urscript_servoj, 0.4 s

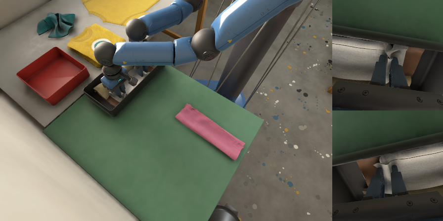R joints -24 9 95 0 -104 87, 454 -54 822, 0 -1 -100, 90 44 0, 19. L joints -22 32 60 0 -92 -41, 581 14 822, 0 1 -100, 89 45 0, 13. Torso joints 696. Base. Camera 600 497 1503, -21 -42 -88, -91 42 1
servoj([-0.4115, 0.1498, 1.6576, -0.0053, -1.8087, 1.5228]) # right
rq_move(204) # right
servoj([-0.3852, 0.5540, 1.0515, -0.0052, -1.6062, -0.7176]) # left
rq_move(219) # left
set_torso([0.696])
set_base([0.000, 0.000, 0.0000])

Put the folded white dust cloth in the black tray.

servoj([-0.4087, 0.1334, 1.6702, -0.0026, -1.8109, 1.5211]) # right
rq_move(176) # right
servoj([-0.3741, 0.5776, 1.0012, -0.0049, -1.5797, -0.7288]) # left
rq_move(169) # left
set_base([0.000, 0.000, 0.0002])
